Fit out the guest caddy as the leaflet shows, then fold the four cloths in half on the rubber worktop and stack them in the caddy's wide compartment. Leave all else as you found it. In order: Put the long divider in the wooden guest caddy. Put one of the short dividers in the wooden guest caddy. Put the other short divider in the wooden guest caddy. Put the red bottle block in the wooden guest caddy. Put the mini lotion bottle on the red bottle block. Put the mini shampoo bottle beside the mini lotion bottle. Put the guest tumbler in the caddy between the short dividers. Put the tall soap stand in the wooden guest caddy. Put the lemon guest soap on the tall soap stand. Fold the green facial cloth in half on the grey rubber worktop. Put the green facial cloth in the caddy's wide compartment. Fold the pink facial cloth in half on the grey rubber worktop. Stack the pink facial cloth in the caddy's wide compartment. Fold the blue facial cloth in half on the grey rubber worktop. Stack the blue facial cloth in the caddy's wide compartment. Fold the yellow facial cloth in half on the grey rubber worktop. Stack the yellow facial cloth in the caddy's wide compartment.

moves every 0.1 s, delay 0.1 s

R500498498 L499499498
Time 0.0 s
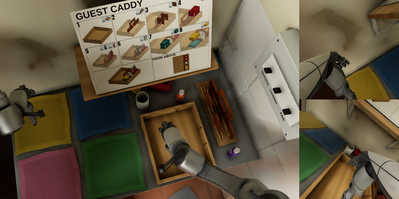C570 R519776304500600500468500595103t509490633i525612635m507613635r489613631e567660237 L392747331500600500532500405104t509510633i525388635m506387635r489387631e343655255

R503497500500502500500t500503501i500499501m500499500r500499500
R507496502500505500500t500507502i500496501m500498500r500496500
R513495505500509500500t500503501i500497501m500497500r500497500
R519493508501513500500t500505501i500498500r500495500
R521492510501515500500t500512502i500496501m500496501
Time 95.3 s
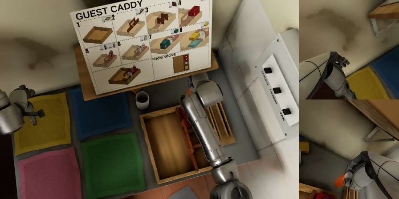C570 R549770360500600500497500600014t516537634i525566635m506567635r489562631e565728248 L392747331500600500532500405104t509510633i525388635m506387635r489387631e343654254

R512488485500508500500t500515495
R511490481500509500500t500515495
R510492477500510499500t500515495i498491497
R510493475500510499500t500515495
R510494475500510500500t500515495
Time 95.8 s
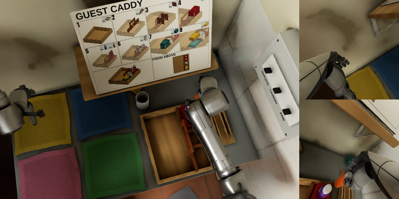C570 R555766351500600500512500599013t516537634i525566635m506567635r489561631e569726240 L392747331500600500532500405104t509510633i525388635m506387635r489387631e343654254

R509496476500510500500t500515495
R504498474499511500500t500515495
R499499473499511500500t500515495e505501484
R493499474499510500500t499515495
R488499477500510500500t499515495
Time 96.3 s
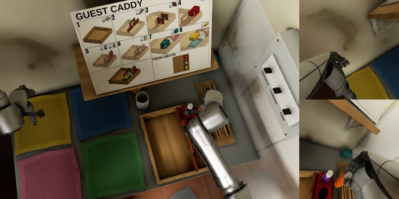C570 R557765338500600500532500595014t516537634i525566635m506567635r489561631e573726229 L392747331500600500532500405104t509510633i525388635m506387635r489387631e343654254

R483501483500508500500t499515495
R481503488499506500500t499515495
R482504492499504500500t499515495
R486503494499502500500t499515495
R492501496t499515495
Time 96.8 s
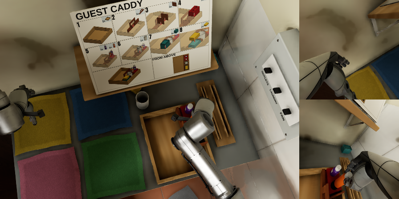C570 R548767331500600500544500590014t516537634i525566635m506567635r489561631e572731226 L392747331500600500532500405104t509510633i525388635m506387635r489387631e343655255

R497499498500500500500t499515495
Rt499512497i499492498m501493498
Rt498509497i499493498m501494498
Rt498509497
Rt498511497i499494498
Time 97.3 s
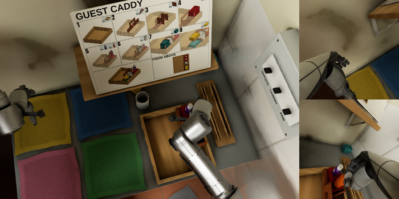C570 R547767331500600500544500590014t516535634i525566635m507566636r489561631e572731226 L392747331500600500532500405104t509510633i525388635m506387635r489387631e343654255

Rt498511497
Rt498511497
Rt498511497
Rt498511497
R499500499t498511497
R500502499t499511497
R500504499t499511497
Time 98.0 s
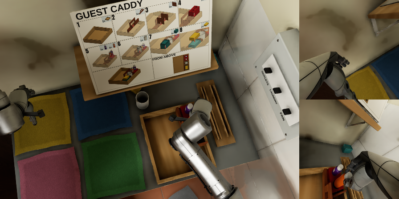C570 R547768331500600500544500590014t516535634i525566635m507566636r489561631e572731227 L392747331500600500532500405104t509510633i525388635m506387635r489387631e343654255

R500505499t499511497
R499506499t499511497
R499507498t499511497
R499506498t499511497
R499506498t499511497
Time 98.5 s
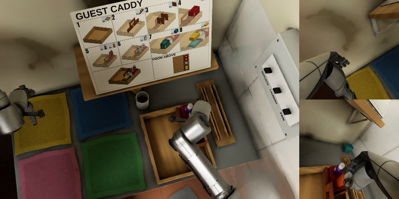C570 R548772331500600500544500590014t516535634i525566635m507566636r489561631e572733226 L392747331500600500532500405104t509510633i525388635m506387635r489387631e343654255

R499506498t499511497
R500506498t499511497
R500506499t499511497
R499506499t499511497
R499505498t499511497
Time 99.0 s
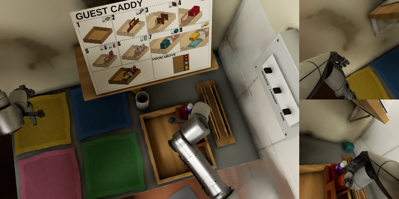C570 R548776331500600500544500590014t516535634i525566635m507566636r489561631e571735225 L392747331500600500532500405104t509510633i525388635m506387635r489387631e343654255

R499503498t499511497
Rt499511497
Rt499511497
Rt499511497
Rt499511497
Rt499509497i499496499m500496498
Rt500503499i500498499m500498499
Rt500499500i500501500m500501500
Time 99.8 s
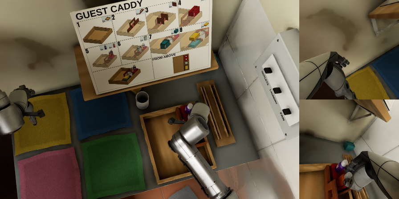C570 R547777331500600500544500590015t516535634i525566635m507566635r489561631e570736225 L392747331500600500532500405104t509510633i525388635m506387635r489387631e343655255

Rr500501500
Rt500499500i500501500m500501500r500502500
Ri500501500m500501500
Rt500498500i500503500m500503500r500503500
Rt499495500i500505500m500506500r500507500
Ri500505500m500505500r500509500
Rt500497500r500508500
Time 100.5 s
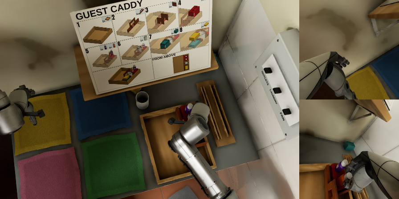C570 R547777331500600500544500590026t515529634i525571635m507573636r489568631e570736225 L392747331500600500532500405104t509510633i525388635m506387635r489387631e343655255

Rm499500500r500505500
hold
hold
R500492499
R500484499t500499500i499502501m500502500r500502500
R499479498
